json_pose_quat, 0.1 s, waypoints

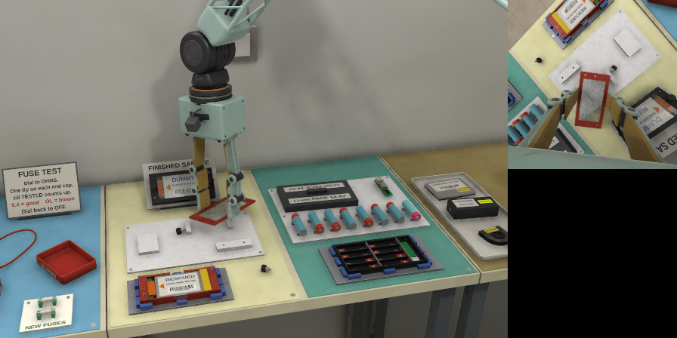R 48 -841 55, 9 10 -99, -7 -99 -11, 73. Base. Camera 994 -158 768, -75 -47 -48, -53 85 -1
{"arm": {"position": [0.048, -0.841, 0.055], "rotation": [0.052, -0.997, 0.040, -0.044], "gripper": 0.073}, "base": [0.000, 0.000, 0.000]}

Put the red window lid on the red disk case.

{"arm": {"position": [0.118, -0.821, 0.055], "rotation": [0.049, -0.988, 0.142, -0.019], "gripper": 0.071}}
